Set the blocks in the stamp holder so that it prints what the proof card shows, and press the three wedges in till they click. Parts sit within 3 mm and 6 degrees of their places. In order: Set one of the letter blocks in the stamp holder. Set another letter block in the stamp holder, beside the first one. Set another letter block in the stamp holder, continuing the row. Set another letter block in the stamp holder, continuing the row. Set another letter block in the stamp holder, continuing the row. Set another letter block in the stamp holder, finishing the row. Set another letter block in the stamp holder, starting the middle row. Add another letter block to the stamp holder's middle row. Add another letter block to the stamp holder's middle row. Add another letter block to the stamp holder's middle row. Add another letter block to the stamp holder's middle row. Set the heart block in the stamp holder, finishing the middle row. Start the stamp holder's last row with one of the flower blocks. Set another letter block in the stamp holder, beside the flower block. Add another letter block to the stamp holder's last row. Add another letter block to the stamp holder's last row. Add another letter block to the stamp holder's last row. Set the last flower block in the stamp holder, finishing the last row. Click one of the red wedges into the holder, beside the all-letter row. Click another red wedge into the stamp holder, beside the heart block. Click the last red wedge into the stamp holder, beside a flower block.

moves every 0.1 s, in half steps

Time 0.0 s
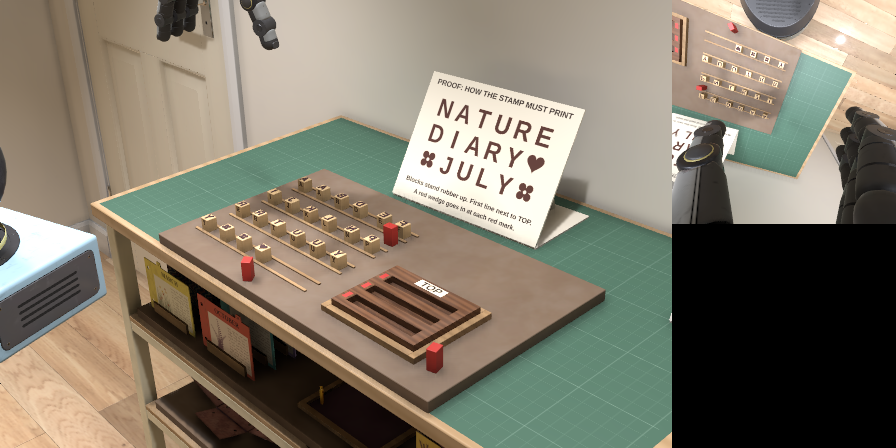C527 R450592602500600500415500553152t500408676i530590678m500590678r470590678e414472505

hold
Ri500503499r500503499
Ri500513494r500513494
Ri500521490r500521490
Ri500528482r500528482
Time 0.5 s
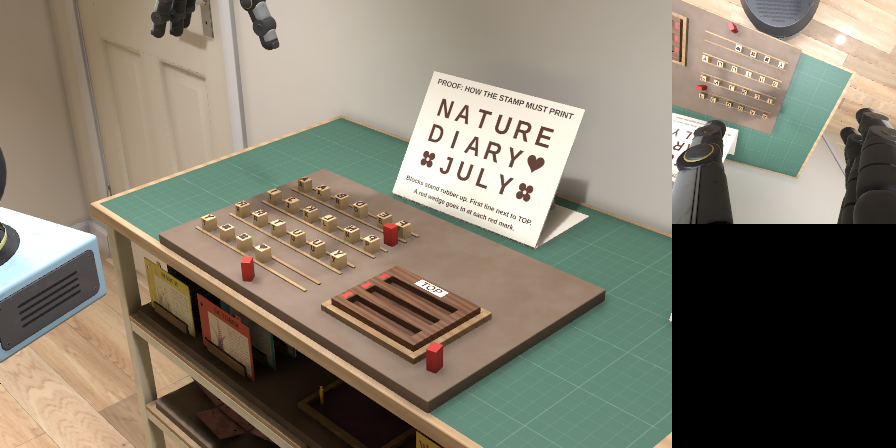C527 R450592602500600500415500553152t500408676i530606671m500590678r470606671e414472505

Ri500521485r500521485
Ri500512490r500512490
hold
Ri500508494r500508494
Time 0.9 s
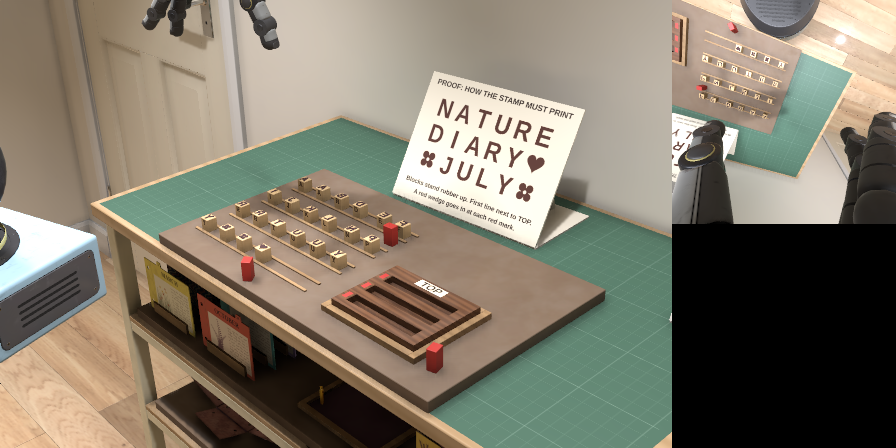C527 R450592602500600500415500553152t500407676i530618663m500590678r470618663e414472505

Ri500507494r500507494
R505504497500512500500t500504500m500497500
R511510491500530500500t500507500m500493500
R521520484501542502500t500510500m500490500
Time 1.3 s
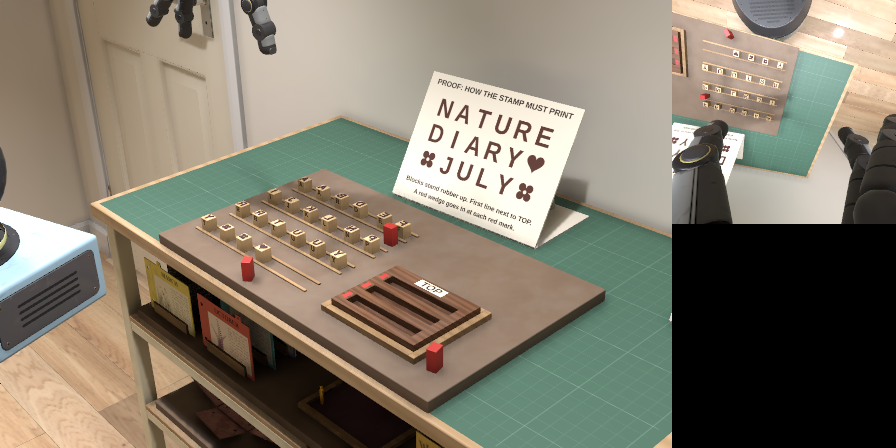C527 R451593601499600500424500565149t500412676i530625657m500585679r470625657e414472505

R529528474501544502500t500511500m500489500
R540536466500544500500t500510499m500489499
R546542464502544499500t500508499m500489499
R549546461502546499500t500507499m500490499
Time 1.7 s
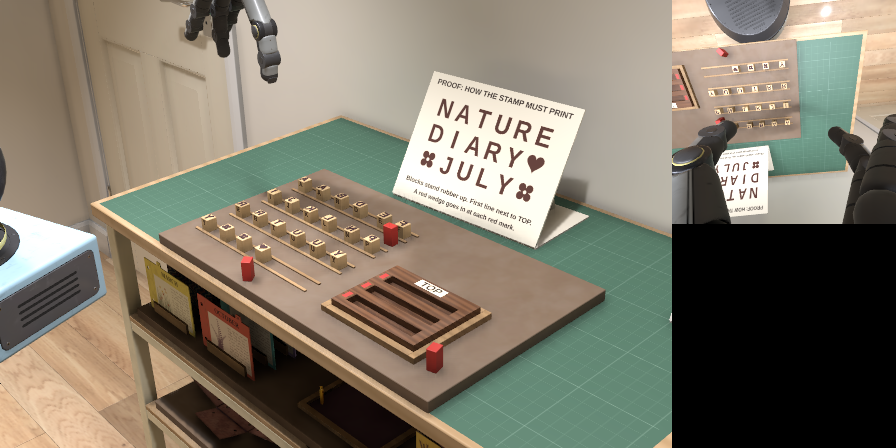C527 R460602594499600501450499586124t500424676i530625657m500571678r470625657e416473505

R549544461500544500500t500506500m500490500
R547544462500544500500t500507500m500489500
R550544462502544499500t500507500m500488500
R549544461502544499500t500508500m500488500
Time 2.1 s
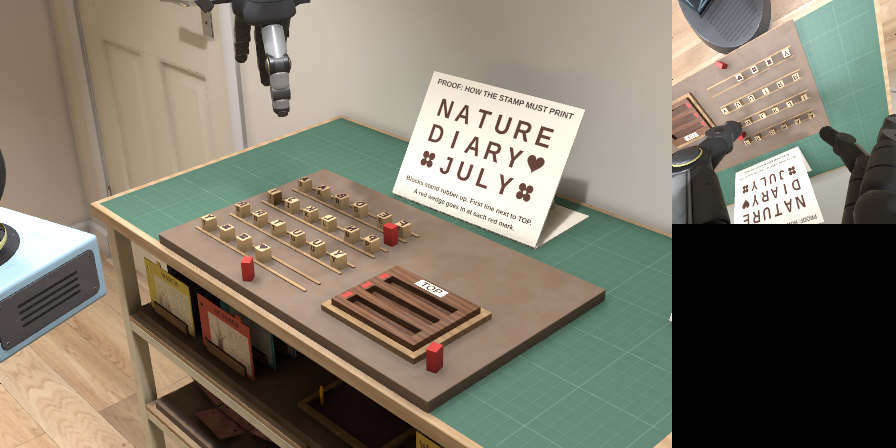C527 R471611586499600502481498598104t500431676i530625657m500558678r470625657e420474506

R547546462500544500500t500509500m500488500
R548546463502544499500t500509500m500488498
R547548462502544499500t500509500m500488492
R544548461502544499500t500509500m500488488
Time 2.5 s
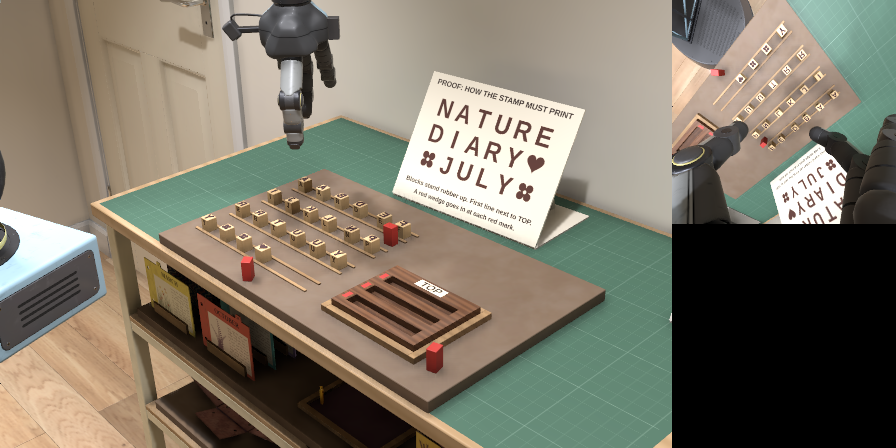C527 R481622578500600502515498599079t500440676i530625657m500543673r470625657e425476509

R545550465500544500500t500509500m500489485
R544554468499544498500t500510500m500490489
R541556467501544497500t500509497m500490494
R536558470501544497500t500510492m500491498
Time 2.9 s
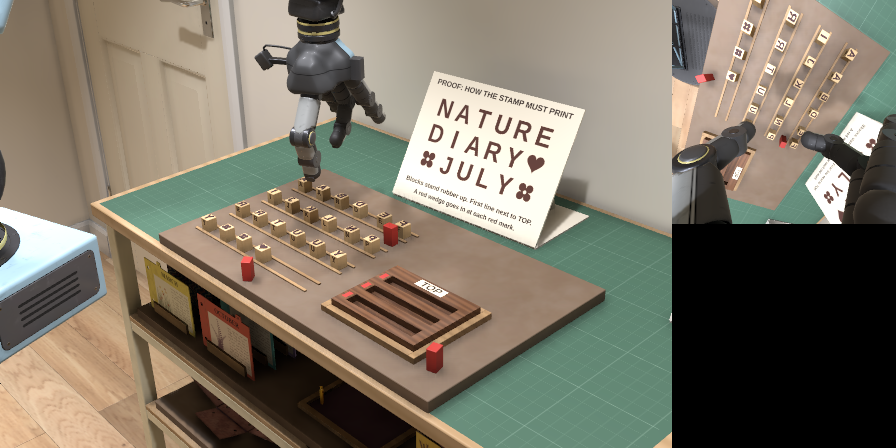C527 R490633571501600502547497588056t500451675i530625657m500530660r470625657e432480513

R533560472502544499500t500511487m500494499
R528566477502544499500t500511484m500496500
R525568479501544497500t500511488
R515568487501534497500t500509493
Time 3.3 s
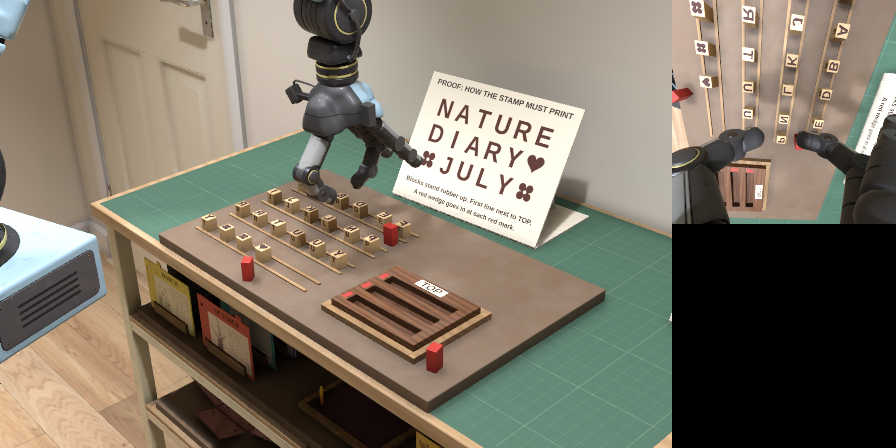C527 R496648566502600502573497569037t500465658i530625657m500525660r470625657e439486520

R508564493499516498500t500508498
R503552498t500506500
R502536499t500494503m500499499
R500518500502500499500t500501499i500498502m500494497r500498502
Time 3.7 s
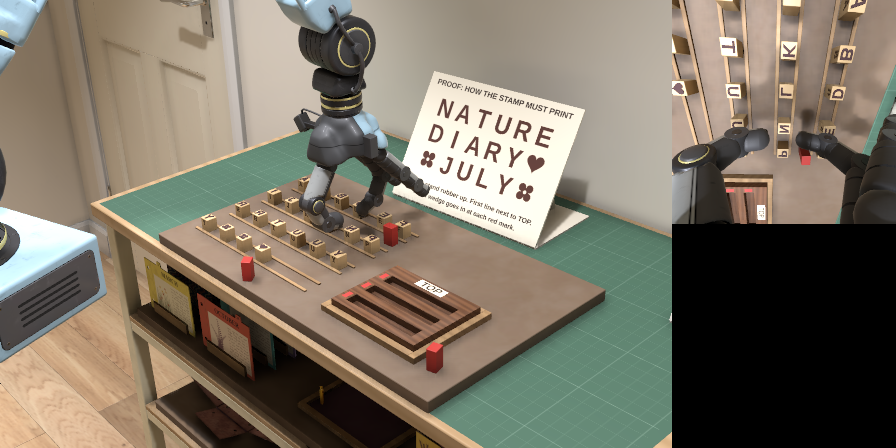C527 R497658566502600502575497566032t500468658i530625657m500524660r470625657e444492526

Rt500502500i500499500m500500499r500499500
R500500500t500504499m500499500
Rt500506499i500498501m500497499r500498501
Rt500506498i500496503m500492497r500496503
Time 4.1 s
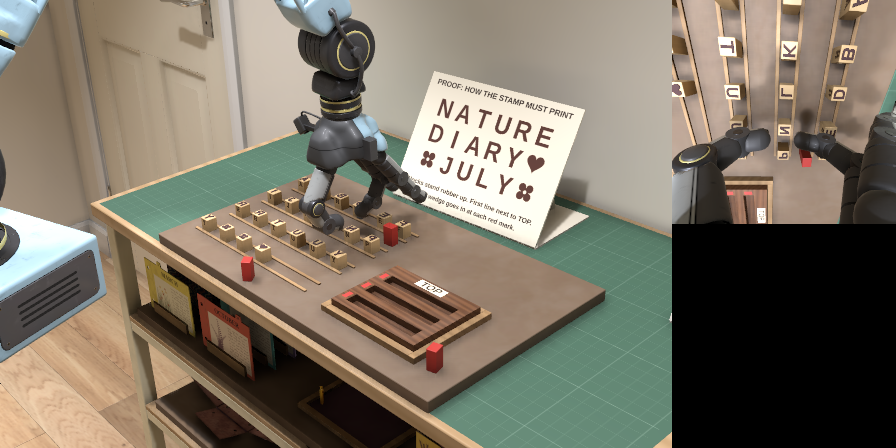C527 R497658566502600502575497566027t500471657i530619662m500522659r470619662e445493526

R499504503t500503500i500505495m500499501r500505495
R498514505t500504501i500508493m500498502r500508493
R499518507t500503501m500498503
R500518504t500504501
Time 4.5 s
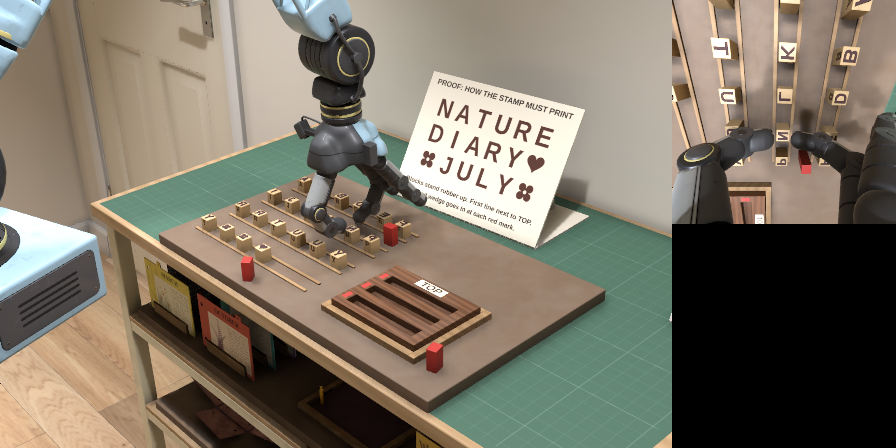C527 R497661567502600502575497566018t500476658i530621661m500517660r470621661e446494528

R500512500t500505500m500495500
Rt500505500m500495500
Rt500505500m500495500
Rt500500499m500499499
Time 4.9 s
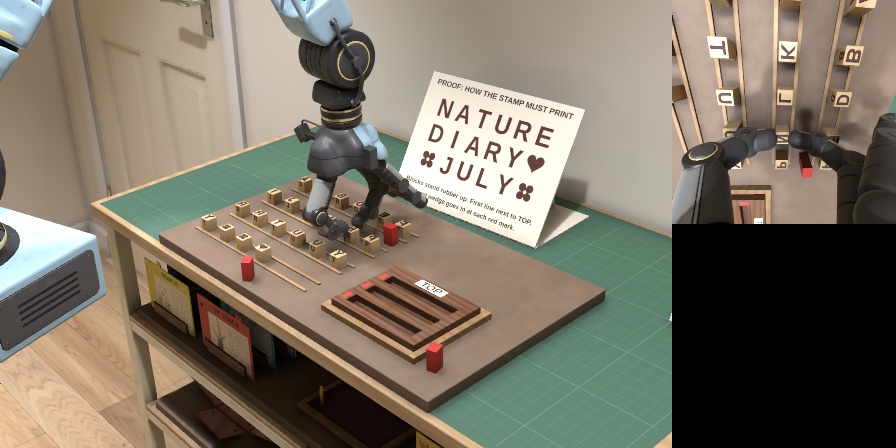C527 R497662567502600502575497566011t500480658i530622660m500515661r470622660e447495528

Rt500500499i500500499m500498498r500500499
R500502500i500498501r500498501
Rt500502499i500498502m500497499r500498502
hold
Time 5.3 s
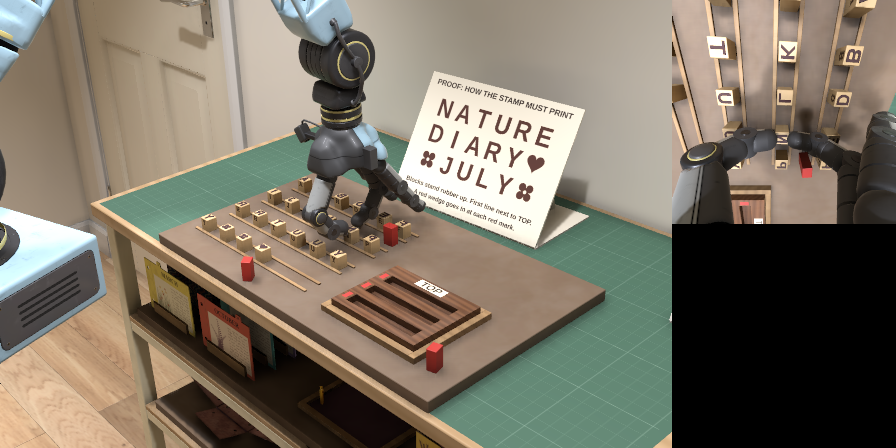C527 R497662567502600502575497566011t500480657i530616664m500514660r470616664e447495528

Ri500502498r500502498
R501488497i500501499r500501499
R503468494
R514456472
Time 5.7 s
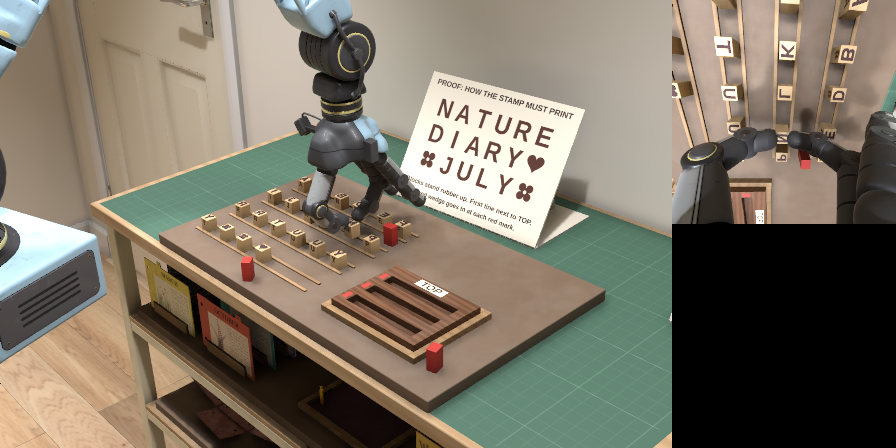C527 R498658566503600502575496566010t500480658i530615665m500514660r470615665e445493526

R532458438
R546472412
R551490400
R550500398
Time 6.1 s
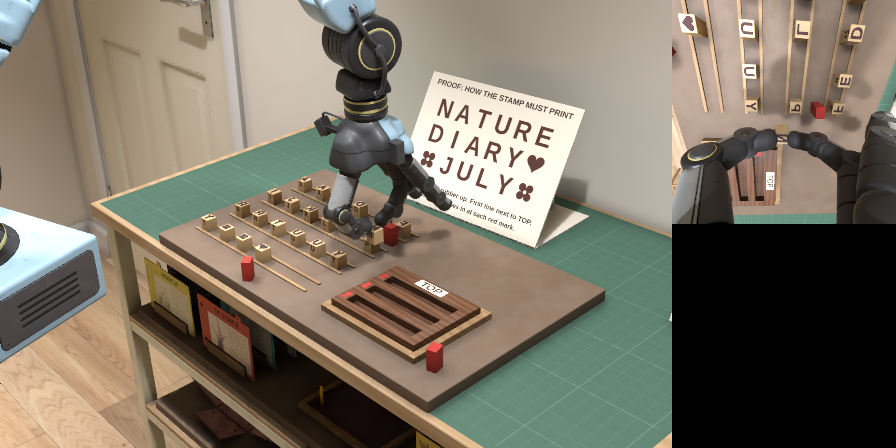C527 R507653547503600503575496566010t500480658i530615665m500514660r470615665e448489515

R552500397
R551498395
R551500395
R552502397497502499500
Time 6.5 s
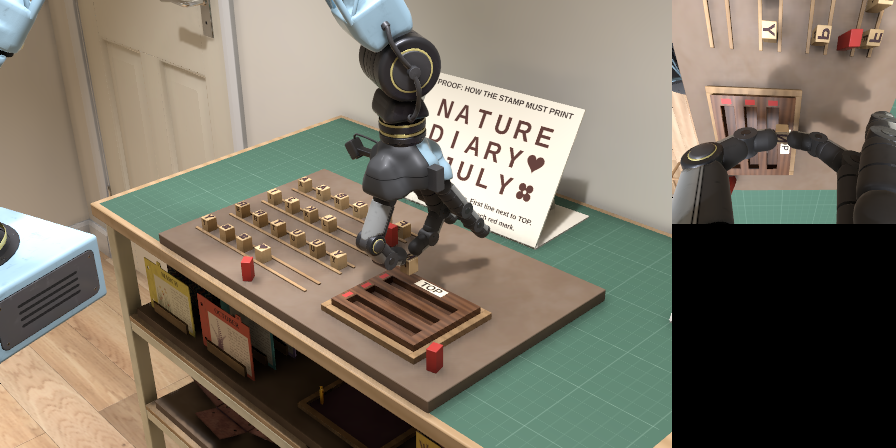C527 R519653525502600503575496566010t500480658i530615665m500514660r470615665e455488502

R551502400
R541508419
R529516442
R516516468
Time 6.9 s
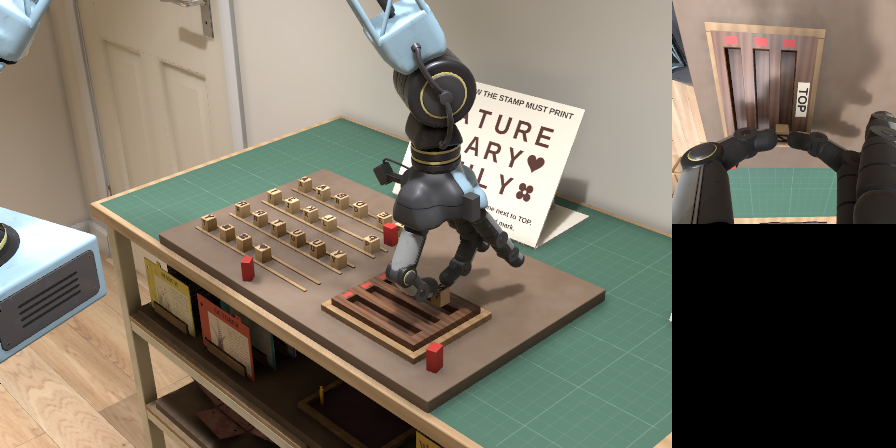C527 R527655509502600502576497565010t500480658i530615665m500514660r470615665e461491494

hold
hold
hold
hold
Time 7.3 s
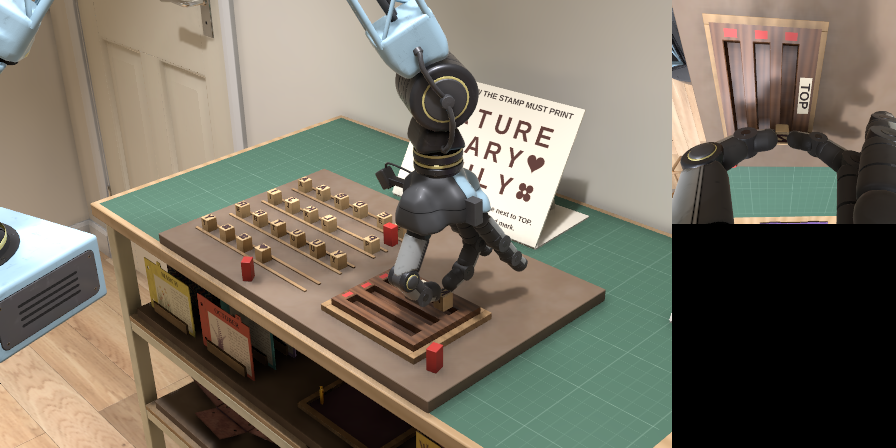C527 R527656509503600502576497565010t500480658i530615665m500514660r470615665e462491493

R502500503
R505500504
R506500506502498499500
R506500506
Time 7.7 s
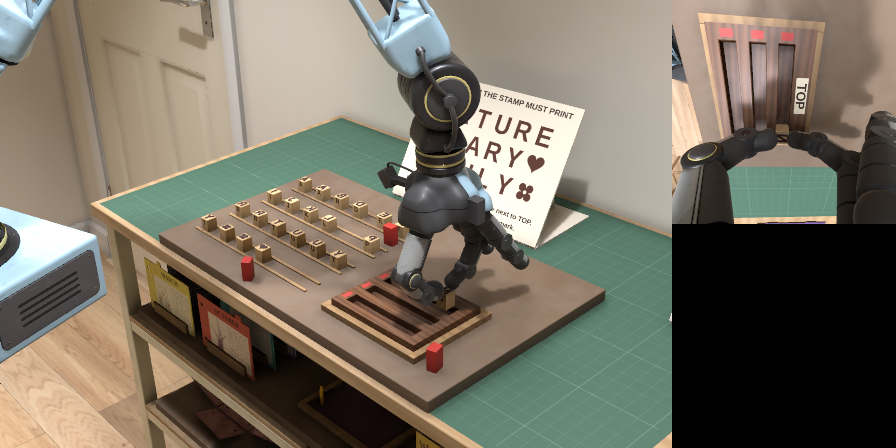C527 R528656510503600502575496566010t500480658i530615665m500514660r470615665e462491493

hold
hold
hold
hold
R500502500
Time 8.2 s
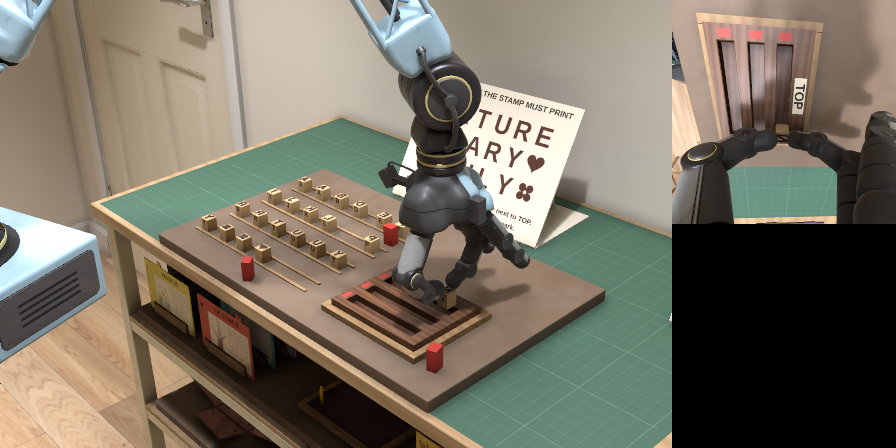C527 R528656510503600503575496566010t500480658i530615665m500514660r470615665e462492493

R501504497500502500500
R501508497
R501510497
R500512500
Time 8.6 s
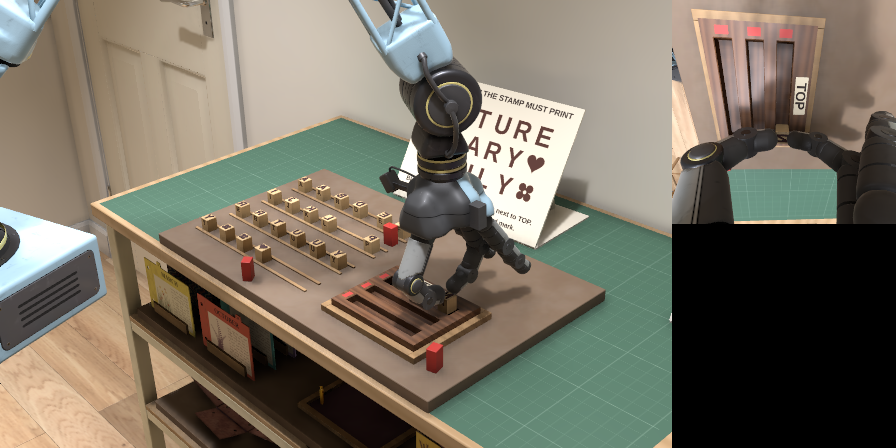C527 R528657510503600502576496565010t500480658i530615665m500514660r470615665e464492493

R500510500
R500508500
R501508497
R502506496
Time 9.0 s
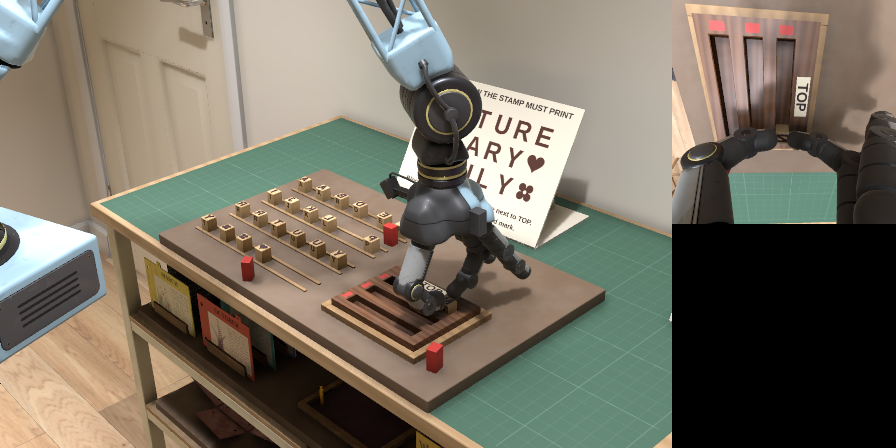C527 R529660509503600502576496565010t500480658i530615665m500514660r470615665e465494494

hold
hold
hold
R500498500t500501500i500502499m500498499r500502499
Rt500500501i500501500m500499500r500501500
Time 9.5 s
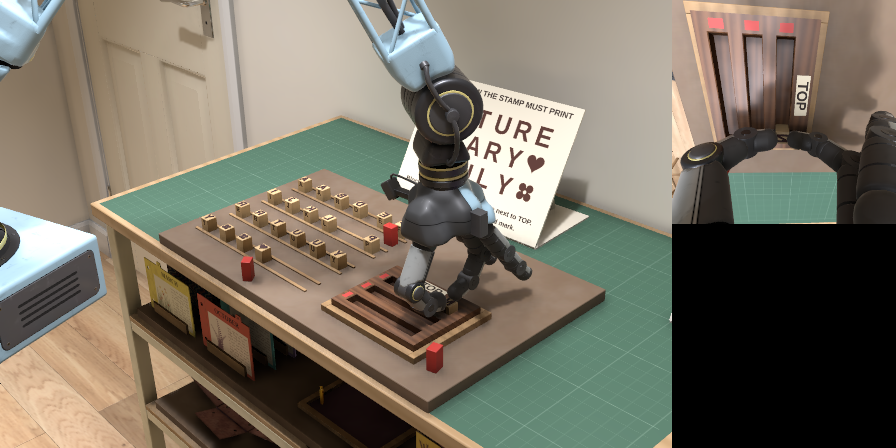C527 R529660509503600503576496565010t500480658i530615665m500514660r470615665e465494494

R500496500t500499500m500501500
R498494501
R494484513t500498499m500503500
R486476531t500495500i500505496m500507500r500505496
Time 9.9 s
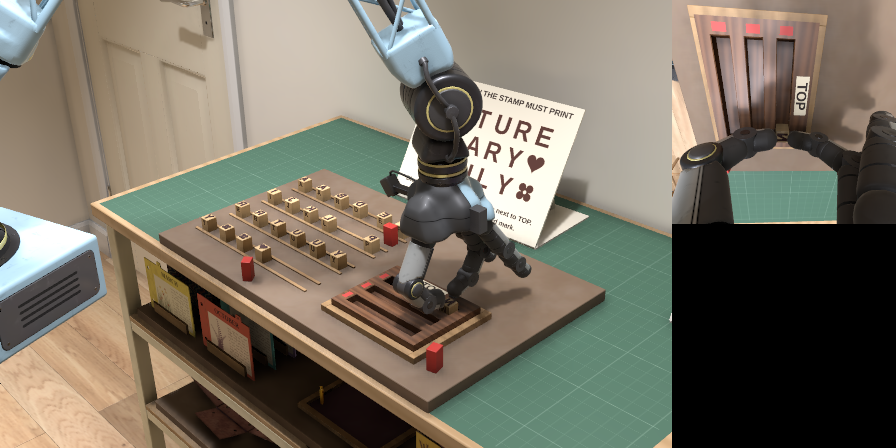C527 R529659509503600503576496565012t500479658i530615665m500514660r470615665e464493494

R473480561t500493500i500506495m500510500r500506495
R463490588
R457496603t500497500i500505495r500505495
R455498606i500505496r500505496
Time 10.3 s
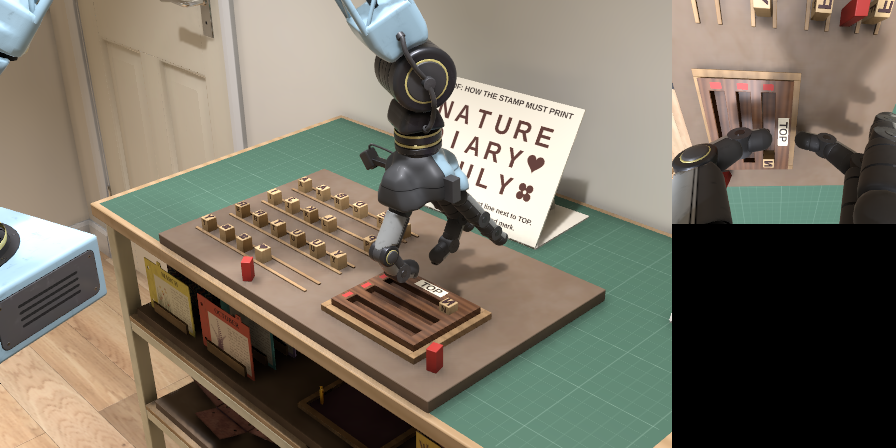C527 R522655524503600502576496565027t500473658i530618663m500523660r470618663e458491503

R454498605
R454500605
R454500605i500505496r500505496
R454500605i500504496r500504496
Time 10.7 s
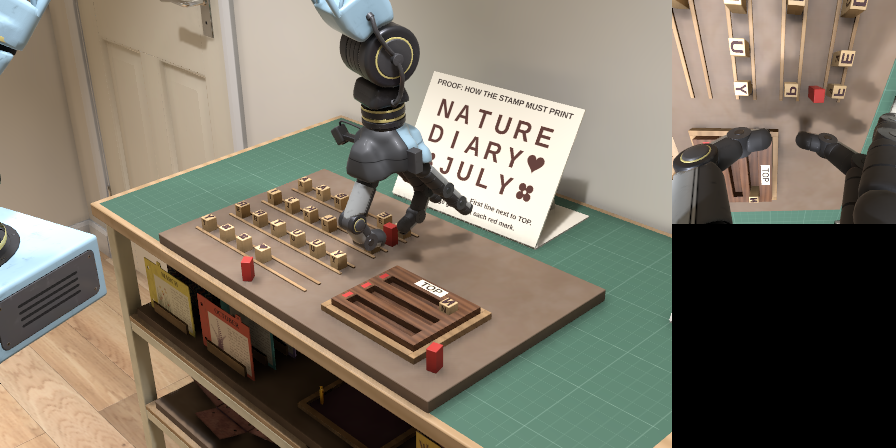C527 R512655546503600502576496565028t500473658i530621660m500525660r470621660e451491516

R455500606i500503497r500503497
R454500605
R454500605
R454498605
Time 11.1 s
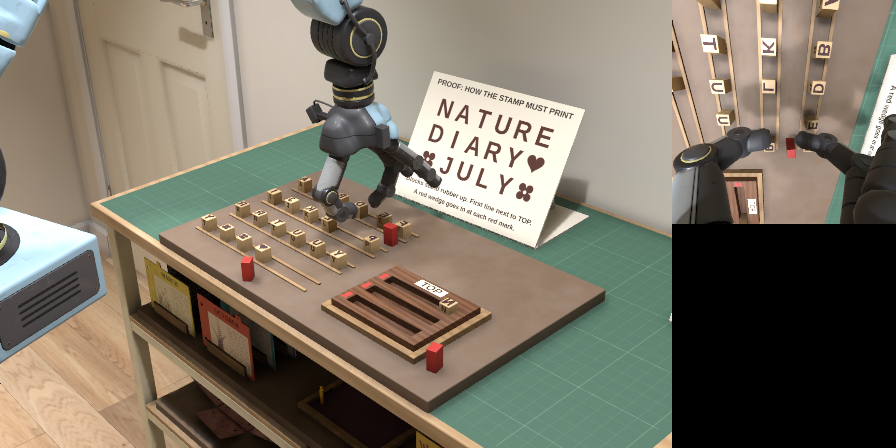C527 R501655572503600502576496565028t500473658i530625657m500525660r470625657e444493528

R456498605
R455500604
R455502604
R457504598
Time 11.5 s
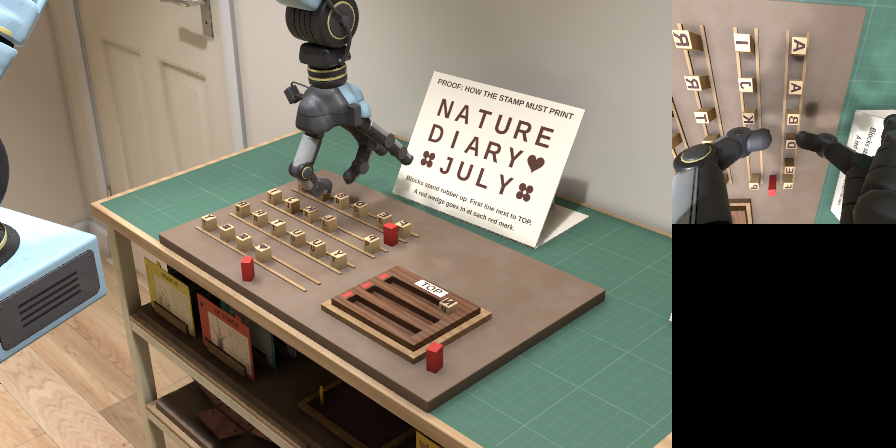C527 R491655594503600502576497565028t500473658i530625657m500525660r470625657e437497540

R466512574
R479518549
R491514521
R498504505503500501500
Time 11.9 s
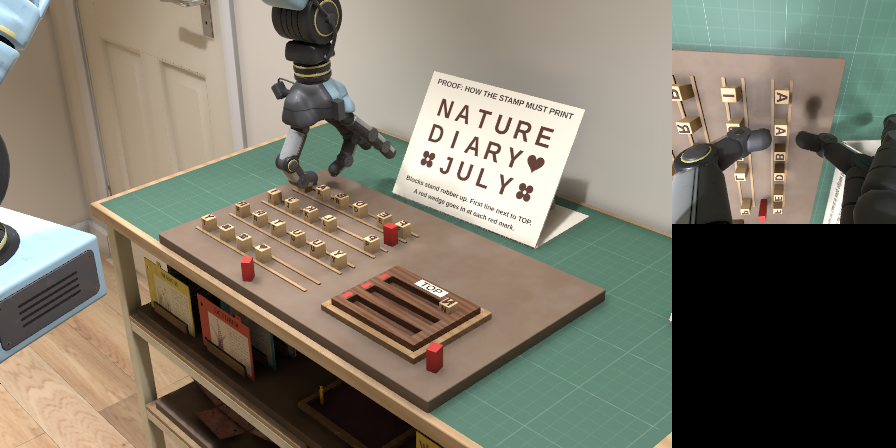C527 R486658606503600502576497565028t500473658i530625657m500525660r470625657e435501547

hold
hold
R499510498t500502500m500498500
R496520498t500505500m500495500
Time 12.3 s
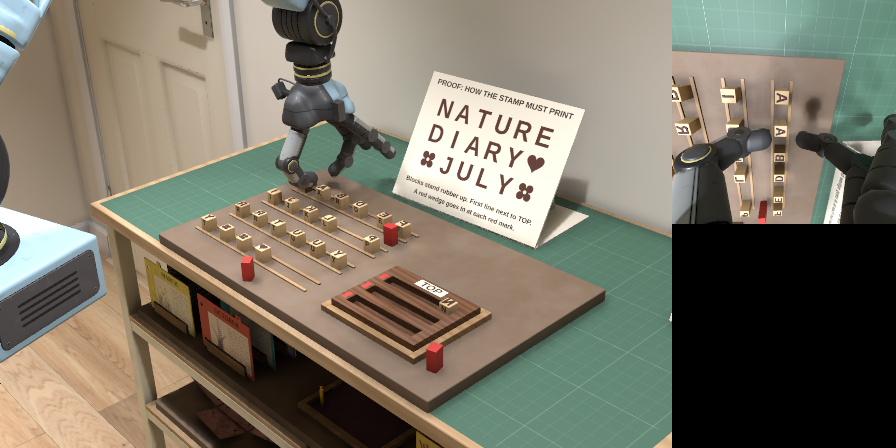C527 R486658605503600503576496565028t500473658i530625657m500525660r470625657e435501546

R496522498
R499516498t500504500m500495500
R500508500t500503500m500495500
Rt500503500m500495500
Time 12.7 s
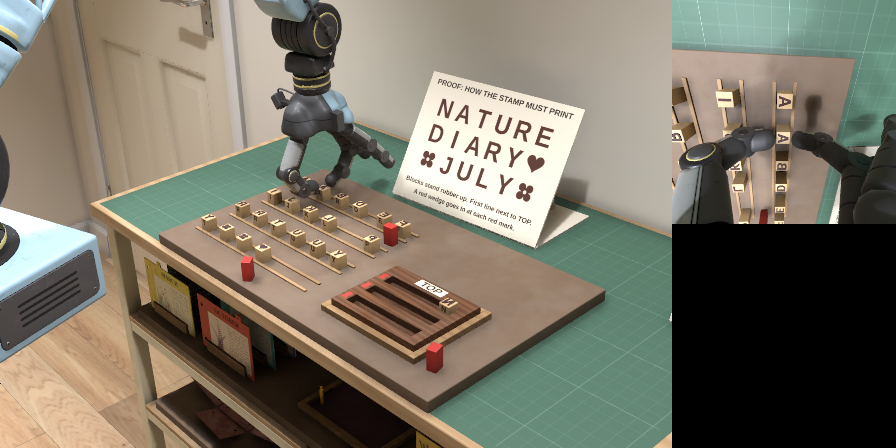C527 R485662605503600502576496565019t500477658i530625657m500519660r470625657e436503548

Rt500503500m500495500
Rt500504500m500495500
Rt500501500m500499500
Rt500500499i500498502m500498498r500498502
Ri500494505r500494505
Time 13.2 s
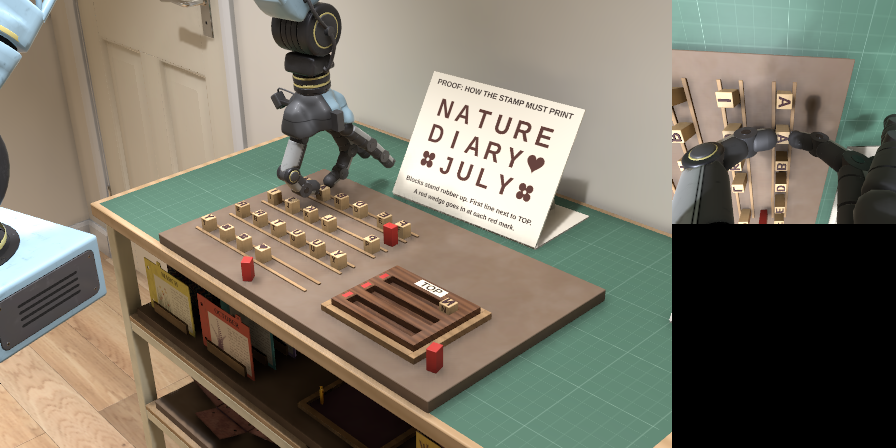C527 R485662605503600503576496565012t500480658i530625657m500515661r470625657e436503548

Rt500502499i500493506m500496498r500493506
R502498499i500493506r500493506
R502480496i500493505m500498500r500494505
R505462488i500495503
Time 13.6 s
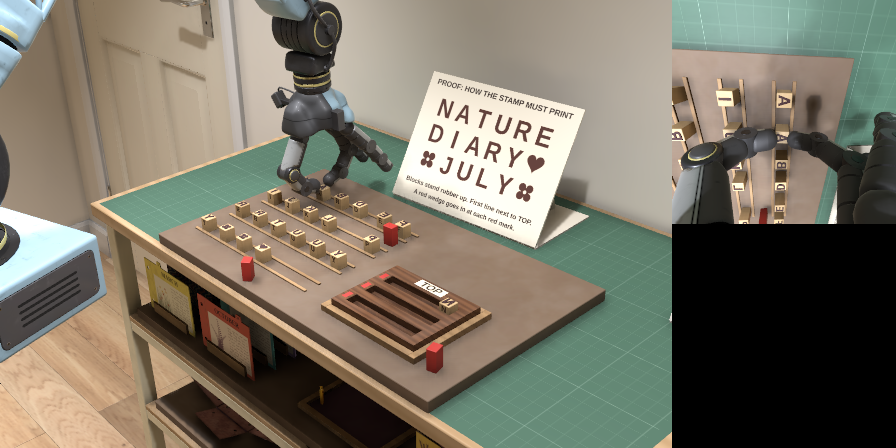C527 R485661605503600503576496565011t500480658i530617664m500514660r470617664e436502547

R516456459r500498501
R530462428i500499501m500497499
R541478406r500499500
R543492397t500502499i500499501r500498501
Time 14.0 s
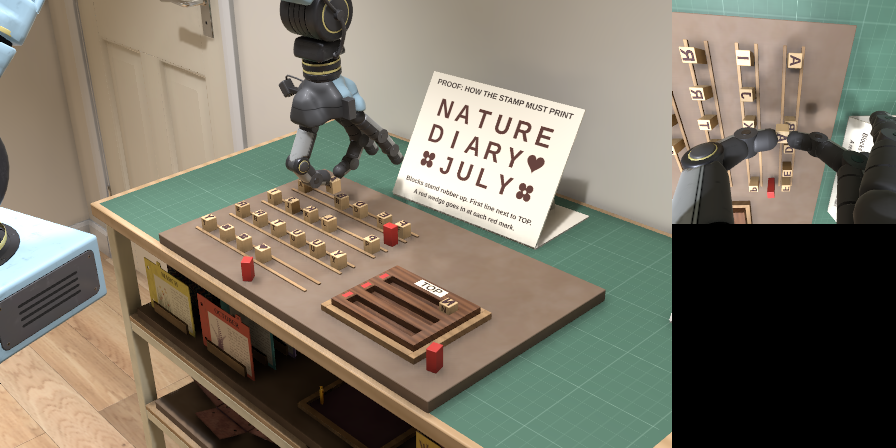C527 R490653594503600503576496565010t500480658i530614665m500514660r470614665e437495537

R544500395498500501500
R544500395
R544500395
R545500396
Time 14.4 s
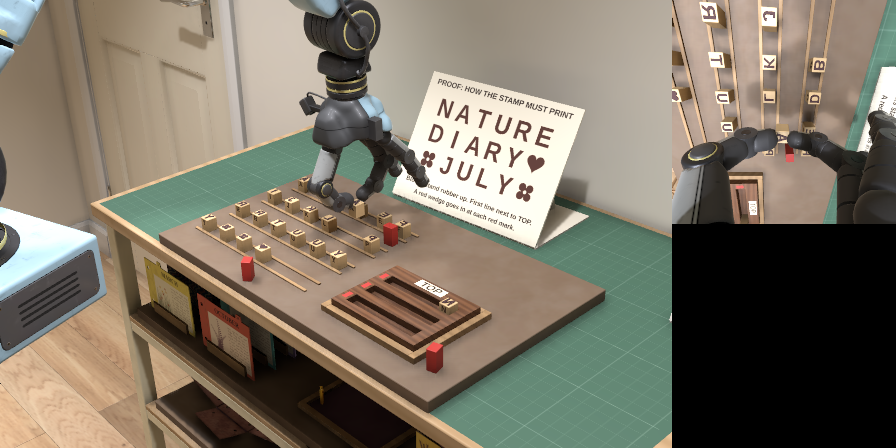C527 R499653572503600503576496565010t500480658i530612667m500514660r470613666e444491525

R545500396
R545500396
R542500396
R544500395
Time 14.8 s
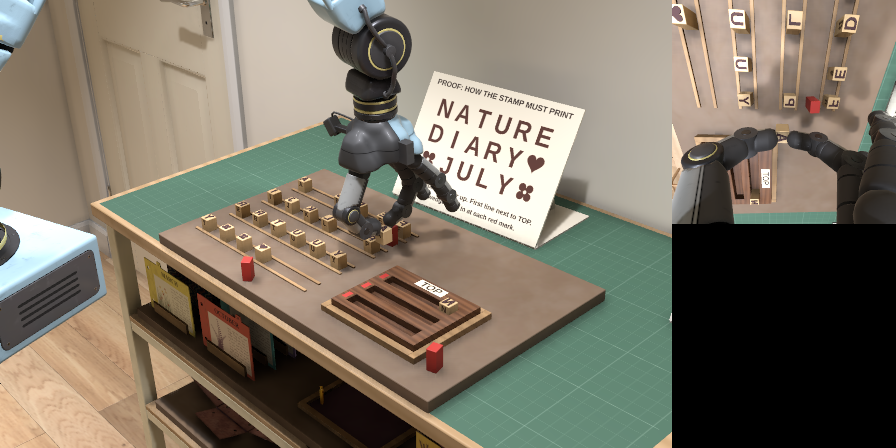C527 R510653547503600503576496565010t500480658i530612667m500514660r470613666e450489513

R544500395
R544500395
R543502397
R540504404
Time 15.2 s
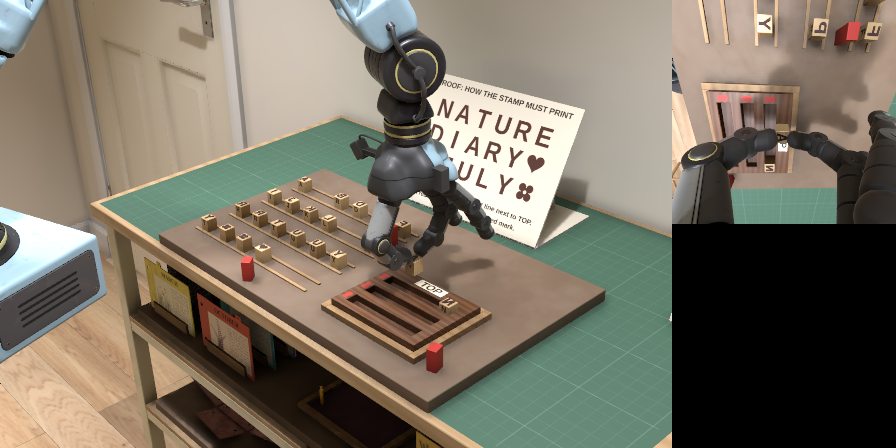C527 R520653525503600503576496565010t500480658i530612667m500514660r470613666e456489501

R531510425
R519514452
R509512479497500499500
R503504494
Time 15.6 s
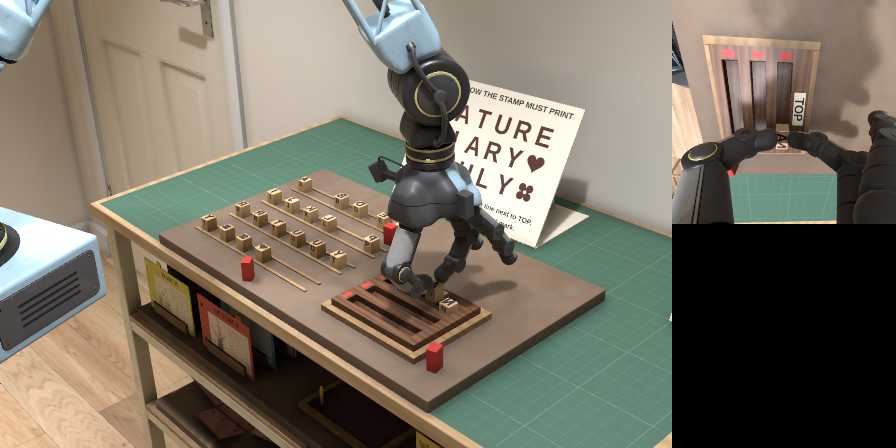C527 R525656513503600502576496565010t500480658i530612667m500514660r470613666e461491495

hold
hold
hold
R502504499
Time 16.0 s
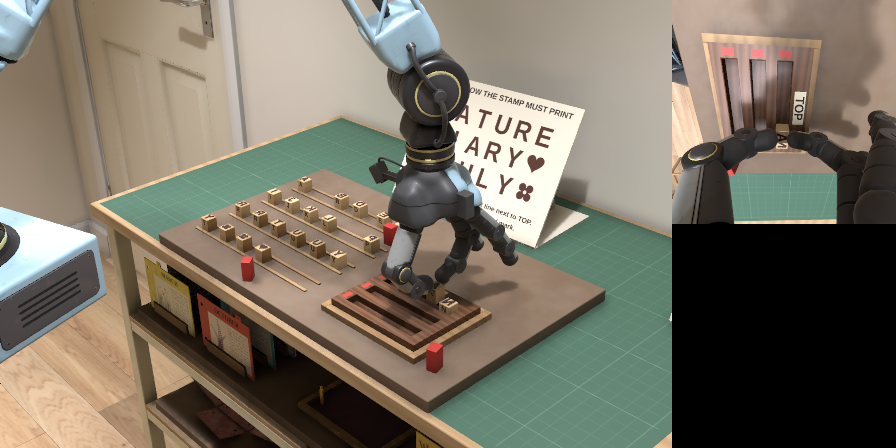C527 R525656513503600502576497565010t500480658i530612667m500514660r470613666e461491496

R503508498
R503510498
R502512499
R500512500
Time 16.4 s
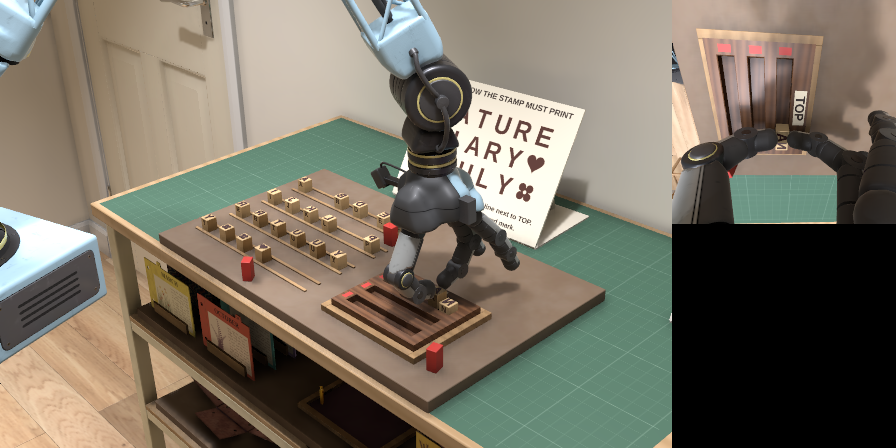C527 R525658513503600502576497565010t500480658i530612667m500514660r470613666e462492496

R500510500
R502508499
R502506496
hold
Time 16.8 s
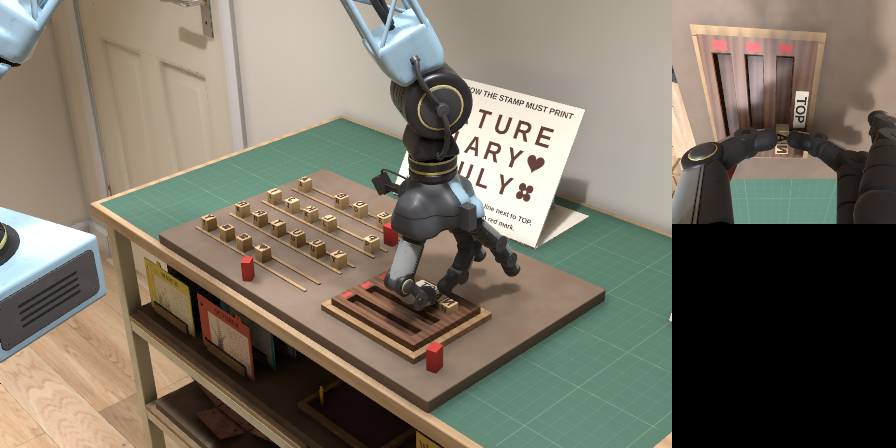C527 R526660512503600502576497565010t500480658i530612667m500514660r470613666e464493496

hold
hold
Rm500498499
R500498500t500501500m500499500
R500496500t500499500m500501500
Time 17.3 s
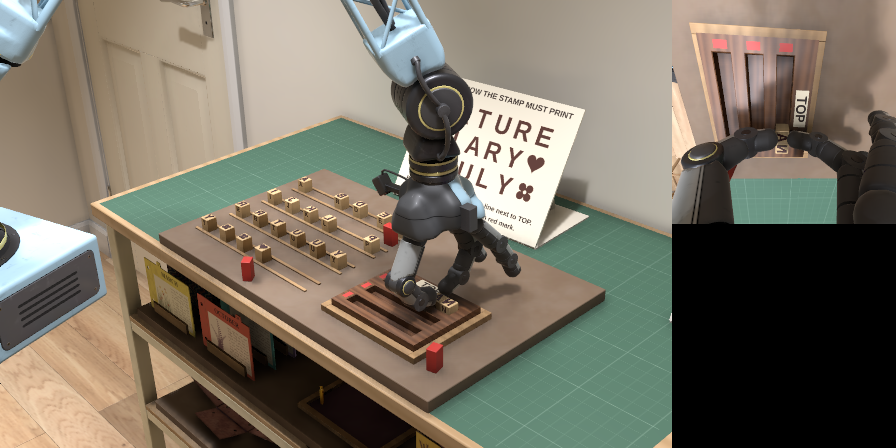C527 R526659512503600502576497565010t500480658i530612667m500514660r470613666e464493496

R498494501
R492486509t500498500m500502500
R481476520t500496500i500505496m500505500r500505497
R460478543t500493500i500508494m500508500r500508494
